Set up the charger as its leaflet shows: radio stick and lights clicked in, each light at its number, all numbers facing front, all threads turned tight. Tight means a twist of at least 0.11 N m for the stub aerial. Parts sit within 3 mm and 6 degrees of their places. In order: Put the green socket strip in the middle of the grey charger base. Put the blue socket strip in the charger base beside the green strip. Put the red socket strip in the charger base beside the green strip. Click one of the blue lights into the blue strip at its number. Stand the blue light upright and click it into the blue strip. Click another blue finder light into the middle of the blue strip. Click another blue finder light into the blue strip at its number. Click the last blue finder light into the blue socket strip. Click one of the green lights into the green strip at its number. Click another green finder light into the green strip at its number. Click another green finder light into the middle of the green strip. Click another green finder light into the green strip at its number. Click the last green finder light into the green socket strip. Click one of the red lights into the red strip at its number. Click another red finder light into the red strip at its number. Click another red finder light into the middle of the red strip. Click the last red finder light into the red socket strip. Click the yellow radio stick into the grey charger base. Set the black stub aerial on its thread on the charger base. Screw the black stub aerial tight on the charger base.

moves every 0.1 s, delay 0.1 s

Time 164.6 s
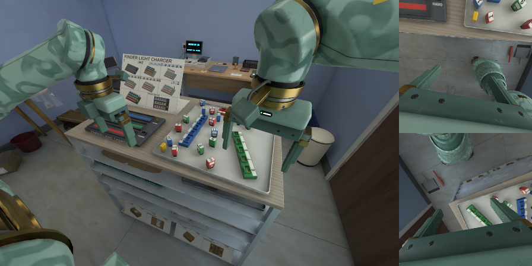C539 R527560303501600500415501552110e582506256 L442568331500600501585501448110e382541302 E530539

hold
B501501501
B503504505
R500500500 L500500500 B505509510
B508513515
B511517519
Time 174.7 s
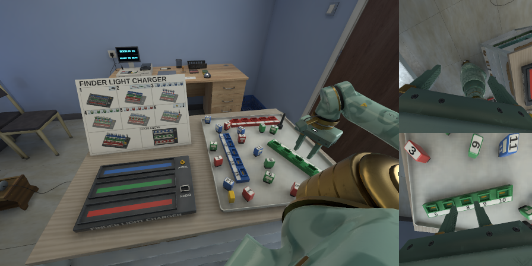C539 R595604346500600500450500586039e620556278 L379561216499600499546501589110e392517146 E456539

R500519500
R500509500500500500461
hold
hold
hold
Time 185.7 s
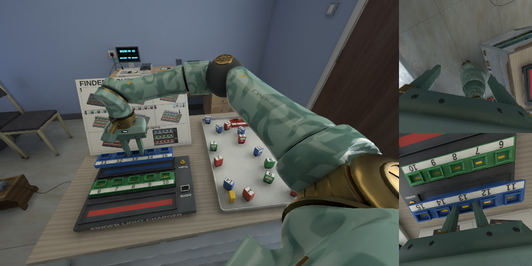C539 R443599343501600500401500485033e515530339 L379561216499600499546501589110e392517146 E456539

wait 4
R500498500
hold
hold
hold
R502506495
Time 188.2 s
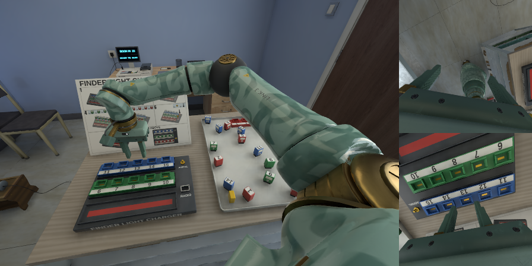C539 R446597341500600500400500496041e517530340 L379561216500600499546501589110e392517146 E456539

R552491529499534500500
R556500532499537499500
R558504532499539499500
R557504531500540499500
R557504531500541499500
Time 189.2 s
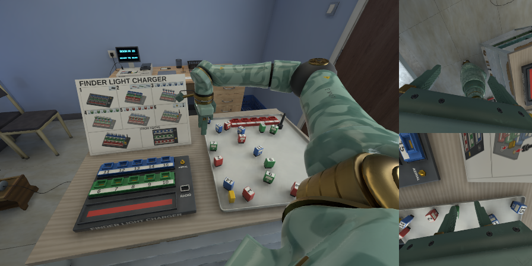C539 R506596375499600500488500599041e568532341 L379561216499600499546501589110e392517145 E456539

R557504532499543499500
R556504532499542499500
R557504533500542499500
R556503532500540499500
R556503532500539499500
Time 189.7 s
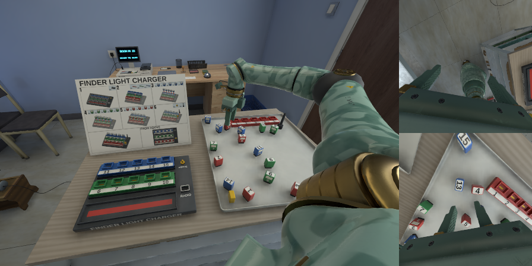C539 R537598392500600499564501577041e582537336 L379561216499600499546501589110e392517146 E456539

R556504533501538499500
R556503533501536500500
R555503532500533500500
R545502527500524499500
R535502521501516499500
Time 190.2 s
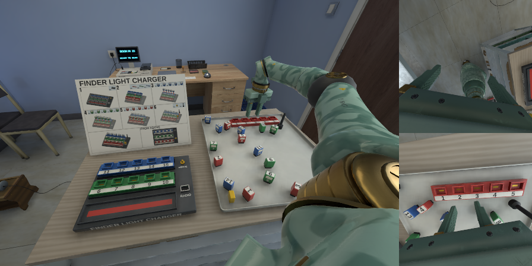C539 R567600408499600499598502520041e580539337 L379561216499600499546501589110e392517146 E456539

R519501512501508499500
hold
hold
R499499501
hold
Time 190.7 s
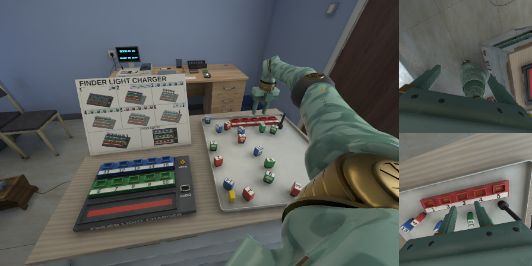C539 R574601412499600499600501510041e571540340 L379561216499600499546501589110e392517146 E456539

hold
hold
hold
R497507504
R493515508
R494524506501500499500
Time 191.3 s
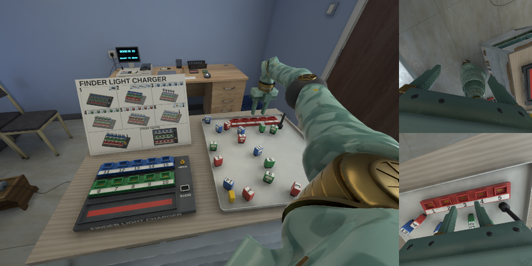C539 R573603414499600499600501510041e568541342 L379561216499600499546501589110e392517146 E456539

R498527501e487517502
R501519499e492512500
R500509499500500501460
hold
hold
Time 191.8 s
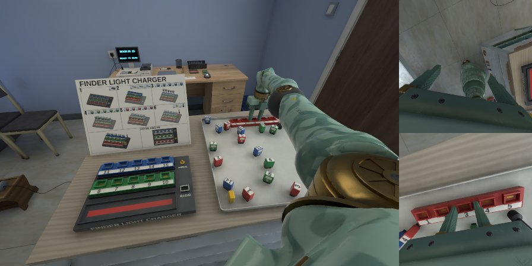C539 R572612415500600500600500510031e559549344 L379561216499600499546501589110e392517146 E456539

hold
hold
hold
R500481501e505488500
R500460502e511474498
R501445499e512468499
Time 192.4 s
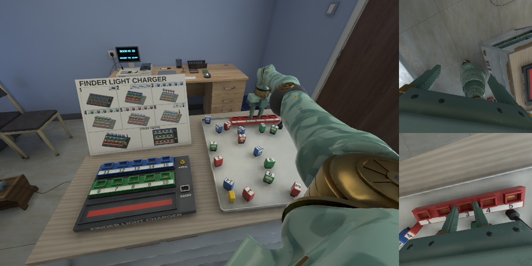C539 R572607415500600500599500510033e560547343 L379561216499600499546501589110e392517145 E456539

R500441497e508469497
R494458493
R488477488
R486485485
R486486484
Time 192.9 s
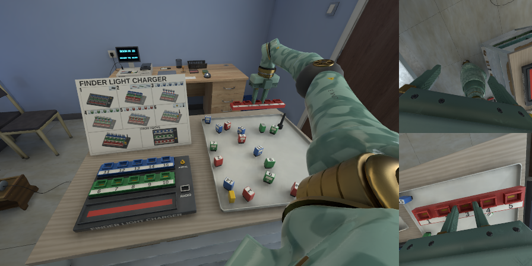C539 R569585412500600501600500510033e571533340 L379561216499600499546501589110e392517145 E456539

R480488480499500500500
R468496469
R459503460499499501500
R455505456499499501500
R454505455
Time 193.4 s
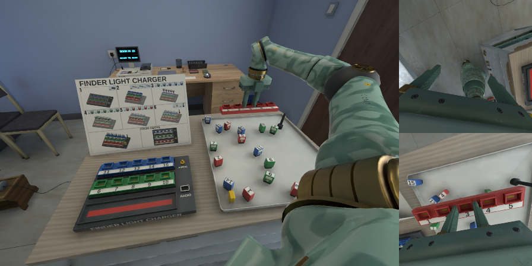C539 R553583397500600501599500510033e585533333 L379561216499600499546501589110e392517146 E456539

R454506455
R455506456499499501500
R454506456
R455506456
R454506456499499500500e485492509
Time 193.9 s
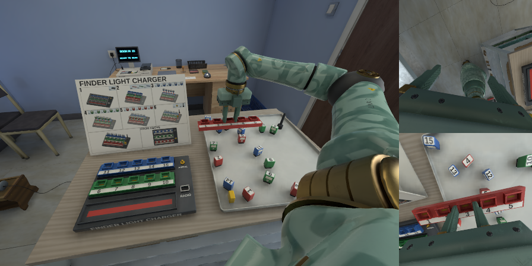C539 R527587373500600501599500511033e588536331 L379561216499600499546501589110e392517146 E456539

R455506456e480490511
R454506456e475490513
R454506456499499501500e469492514
R454506456e464491514
R454506456499499500500
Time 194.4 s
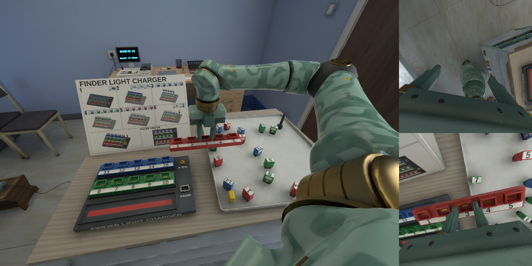C539 R503591350500600501599500512033e577531337 L379561216499600499546501589110e392517146 E456539

R454506456
R454506456
R454506456499499501500
R454506456
R453506456
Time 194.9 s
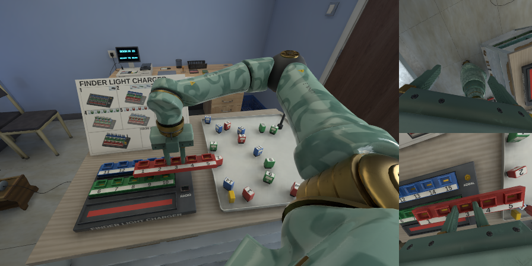C539 R478595327500600501599500513033e551529344 L379561216499600499546501589110e392517146 E456539

R453507456499499500500e438501494
R454507456
R457506459
R465504467
R476503476
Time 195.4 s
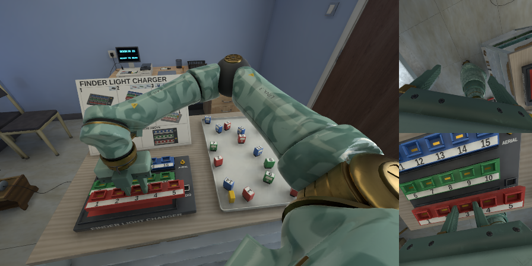C539 R455598305501600500599499514033e519530341 L379561216499600499546501589110e392517146 E456539

R488501487
hold
hold
hold
hold
R498506504
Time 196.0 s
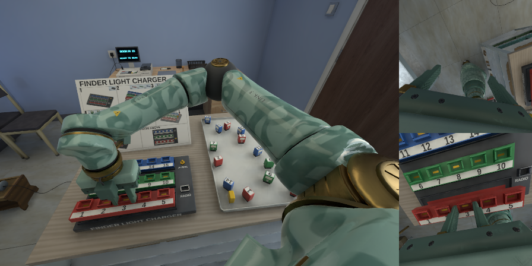C539 R450599300500600500599500514033e511531338 L379561216499600499546501589110e392517146 E456539

R497512509500499500500
R498515508
R499514504
R500513501
R501511500
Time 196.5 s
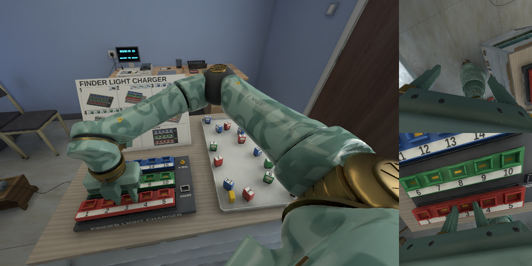C539 R449605303500600500599500515033e511535338 L379561216499600499546501589110e392517146 E456539

R500506500
hold
hold
hold
hold
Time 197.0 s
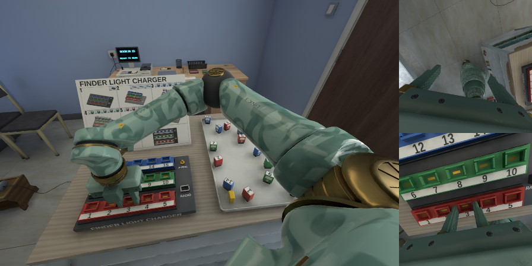C539 R449608303501600500599499515033e510536338 L379561216499600499546501589110e392517146 E456539

R500500500500500501510
R500500500500500501508
R500496500
R500480500
R503465501500499501503
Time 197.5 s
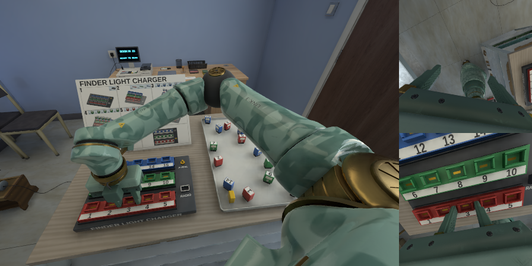C539 R449607303500600500599500515041e511536338 L379561216499600499546501589110e392517146 E456539

R519465508500498500500
R536474517500498500500
R548487523499497500500
R553499526499497499504
R555504527500497499500
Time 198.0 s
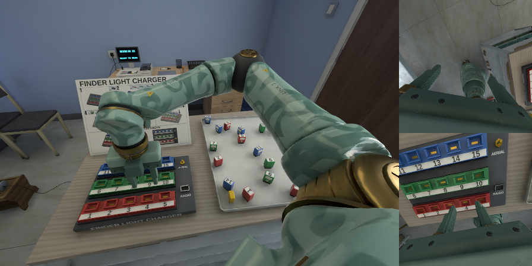C539 R465593311499600500598501519048e527528342 L379561216500600499546501589110e392517146 E456539

R555504526500497500500
R555504526500496499500
R556505527500496499504e563503491
R555505527501497499500
R554504526501497499500
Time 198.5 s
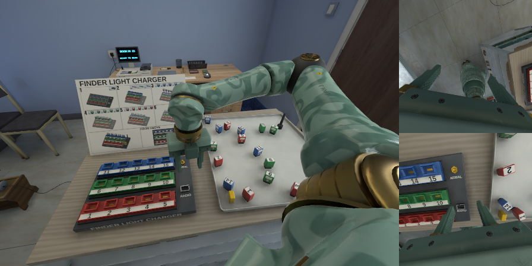C539 R495595326499600500597501525052e562530342 L379561216500600499546501589110e392517146 E456539

R555504527500496499500
R555505527500496499504
R555505527500497499500
R555505527501497499500
R556505527501497499500
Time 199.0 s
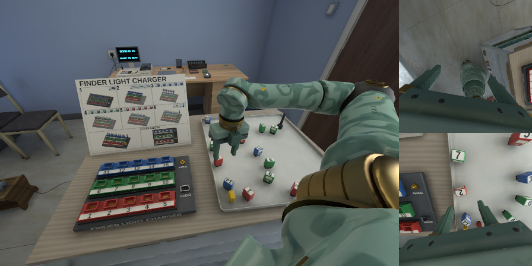C539 R524598340499600499595501531056e593540328 L379561216500600499546501589110e392517146 E456539

R555505527501497499500
R555505527500497499500e523517469
R553504526500497499500
R545504522501498499500
R534503516
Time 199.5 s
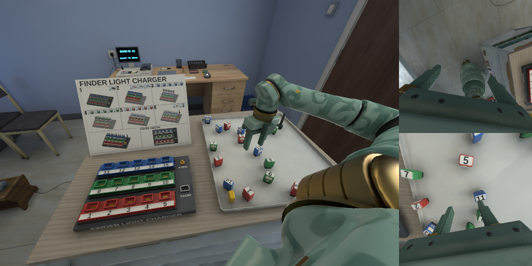C539 R553600354499600499593501537056e609550310 L379561216499600499546501589110e392517146 E456539

R519501509
hold
R501500501
hold
hold
hold
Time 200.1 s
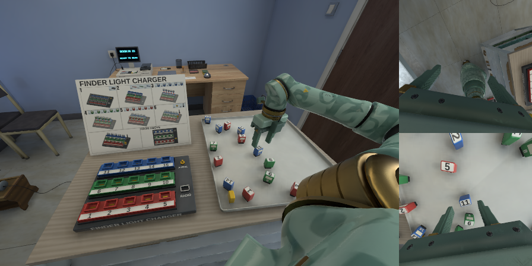C539 R559600357500600500593500537056e611550306 L379561216499600499546501589110e392517146 E456539

R500508500500496500500
R499517500500493500500
R499523500500495500500e499506500
R500523500
R500515500
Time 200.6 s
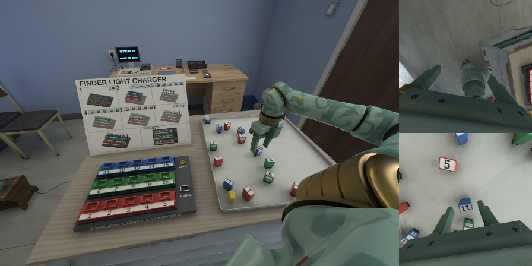C539 R559608357500600500590500543056e611551306 L379561216499600499546501589110e392517146 E456539

R500507500500500500460
R500503500500500500460
R500500499500500500460
R500500499500500500490
R500500500500500501490
R500500500500500501490
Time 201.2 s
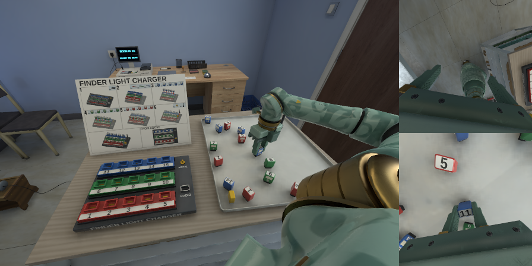C539 R559611357500600500590500543029e611552306 L379561216499600499546501589110e392517146 E456539

hold
hold
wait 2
R497481499
R490464498
R471466495500502499500
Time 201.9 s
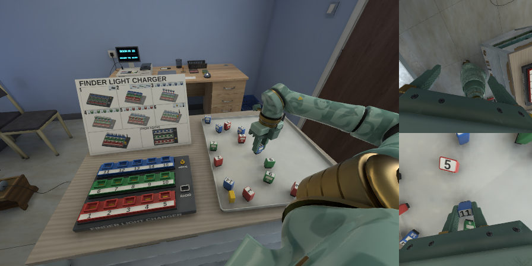C539 R558606357499600500590501543029e611551306 L379561216499600499546501589110e392517145 E456539

R452476492500503499500
R443486491499503500500
R440493490499503501500
R440495490500504501500
R440495490500504500500e457478536
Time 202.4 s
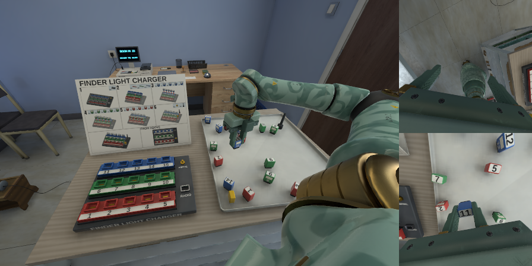C539 R531597353500600500592500538029e599543322 L379561216499600499546501589110e392517146 E456539

R439496490500504500500e453476533
R439496490500504501500e448478529
R440496490500504501500e448483523
R439496490500504501500e445486519
R439496490500504501500
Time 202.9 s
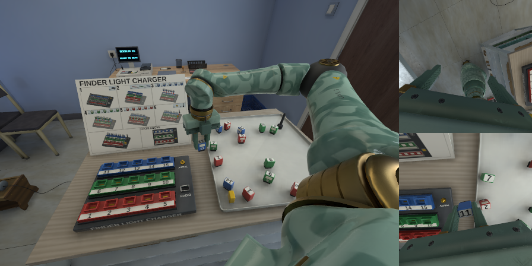C539 R498595348501600500595499532029e573532339 L379561216499600499546501589110e392517146 E456539

R439496490500505501500
R440496491500505501500
R440496491500504501500
R439495490500504501500
R439495490500504501500
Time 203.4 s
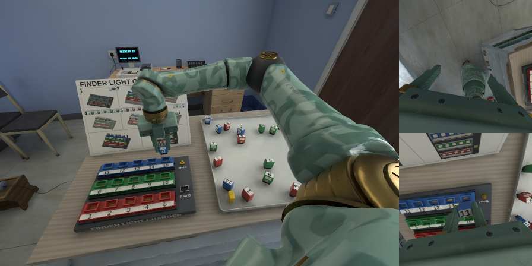C539 R465594343501600499597499524029e540529344 L379562216499600499546501589110e392517146 E456539

R439496491501504501500
R439496491501504501500
R439495491501503502500
R441496491501503502500
R451497493
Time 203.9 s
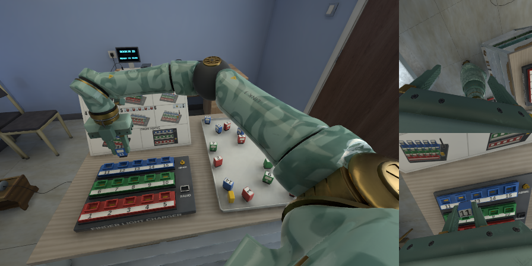C539 R432592338501600499599499517029e507530335 L379562216499600499546501589110e392517146 E456539

R463497495501501501500
R481498498
hold
R500499501
hold
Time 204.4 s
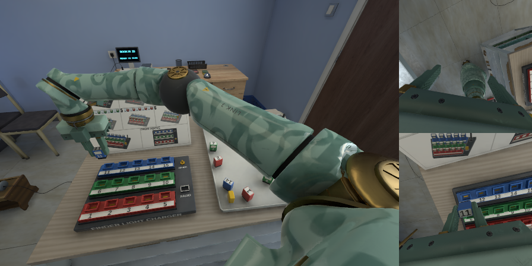C539 R419592336500600500599500516029e490532324 L379562216499600499546501589110e392517146 E456539

R500501500
R501509501500501500500
R501518501500502500500
R501522501
R500521500
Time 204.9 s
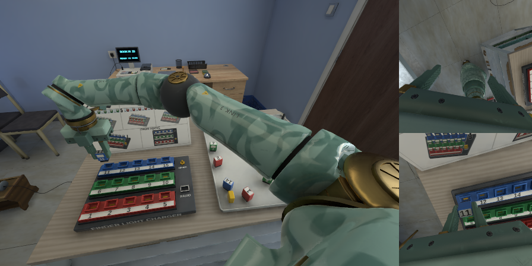C539 R419597336500600500599500514029e490534324 L379562216499600499546501589110e392517146 E456539

R500515500
R500510500
R501509500
R500511501
R500510501
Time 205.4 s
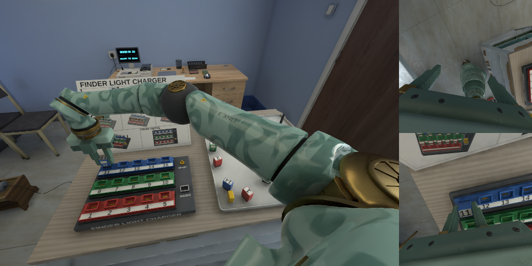C539 R419603337500600500599500514029e490539325 L379562217499600499546501589110e392517146 E456539

hold
hold
R500501501
R500497501
hold
R501497501
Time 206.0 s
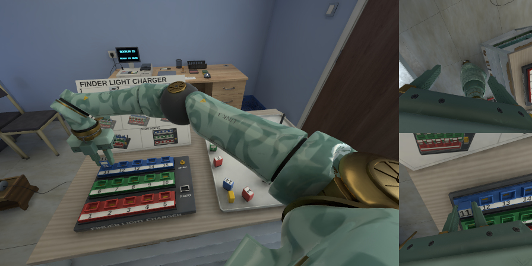C539 R419604336500600500599500514029e490539324 L379562216500600499546501589110e392517146 E456539

hold
hold
hold
R500500501
R500502501500500500510
hold
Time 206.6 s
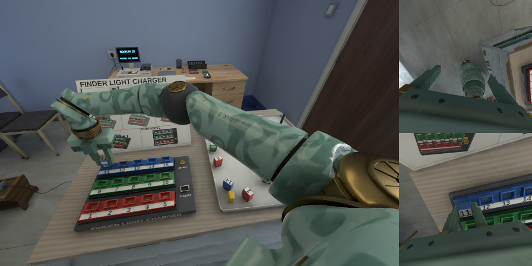C539 R419604336500600500599500514029e490539324 L379562216499600499546501589110e392517146 E456539

hold
hold
hold
hold
R500496500
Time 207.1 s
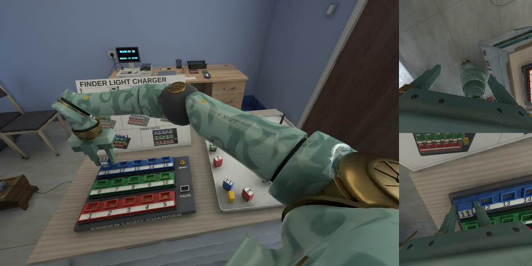C539 R419604337500600499599500514039e490539324 L379562216499600499546501589110e392517146 E456539

R501479499
R503462500
R513454504500497500500
R526455508500493500500
R542469515500491500500
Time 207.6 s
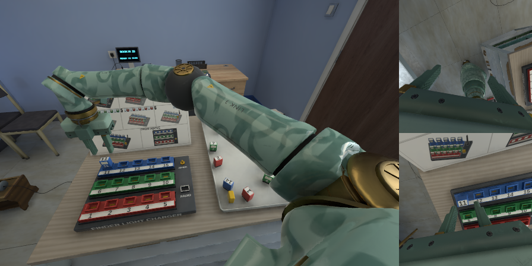C539 R423588338500600500599500517039e493531326 L379562216500600499546501589110e392517146 E456539

R554486520500491500503
R559498522499490499500
R560504522499489499500
R558507521500489499500
R559509522500489499500
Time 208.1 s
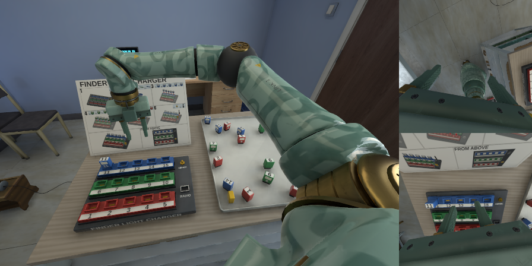C539 R451583349499600500594501535042e521524340 L379562216500600499546501589110e392517146 E456539

R559509522500489499500
R559509522500489500500
R559510522500488500500
R559510522500488499503
R558509521500488499500
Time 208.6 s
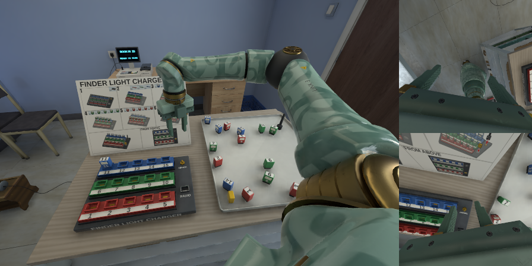C539 R483588361499600501584501555042e551527344 L379562216500600499546501589110e392517146 E456539

R558510522500488499500
R558510524500489499500
R556510527500489499500
R552510533500489499500
R544511540500489500500
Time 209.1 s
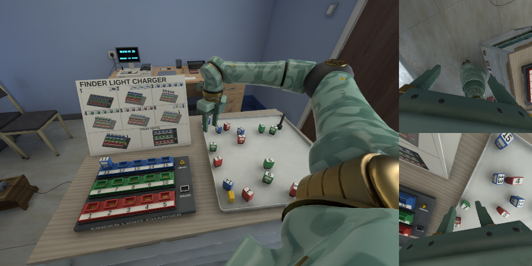C539 R513593374499600500570501571045e575532338 L379562216499600499546501589110e392517146 E456539

R522512548500490500500
R501511555501490499500
R485509555501491499500e445495518
R478507552502492499500
R479505544502493500500
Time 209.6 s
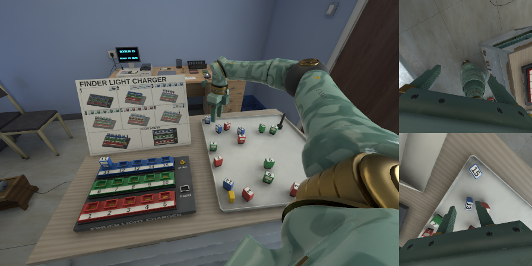C539 R518598400500600498556502583045e565532342 L379561216499600499546501589110e392517146 E456539

R483504534502495500500
R489503522
R494501510502499500500
hold
hold
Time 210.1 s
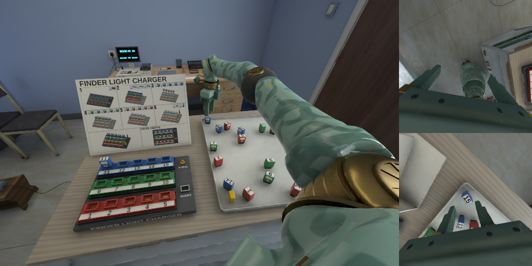C539 R512600412500600500551501586045e538538345 L379561216499600499546501589110e392517146 E456539

hold
hold
R500500500
R500500500
hold
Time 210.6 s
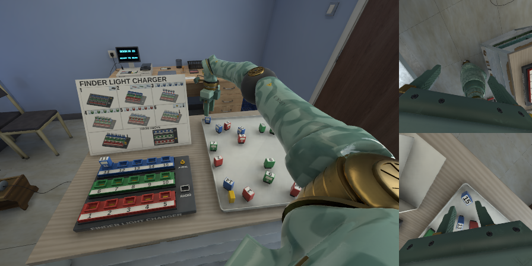C539 R512600413500600500551500586045e538538345 L379561216499600499546501589110e392517146 E456539

hold
R499507502500486500500
R498515505500474500500
R498523504501477500500e468527495
R499520501501487500500e482519496
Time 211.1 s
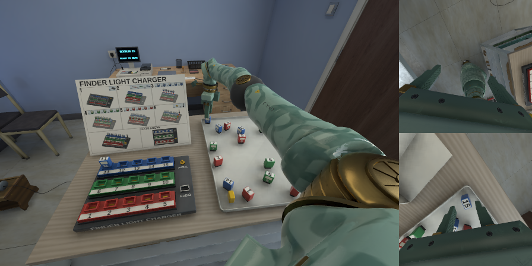C539 R511605414499600500529501596045e532542344 L379561216499600499546501589110e392517146 E456539

R501509500
hold
hold
hold
R500493499500500500460e510491504
